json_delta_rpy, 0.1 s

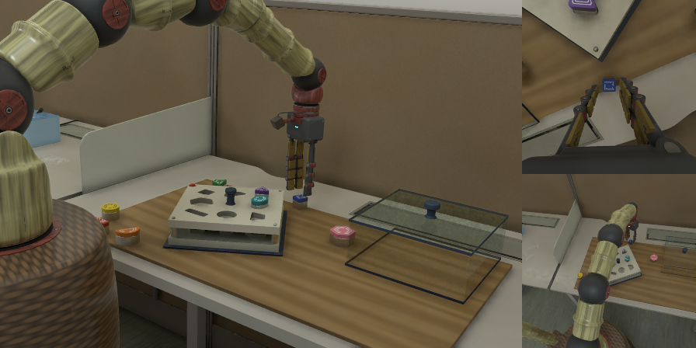R 799 213 71, 0 0 -100, 7 100 0, 43. Base. Camera -144 -891 564, 57 76 -31, 81 -58 4

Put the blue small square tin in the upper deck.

{"arm": {"position": {"x": -0.3, "y": -0.1, "z": 0.4}}}
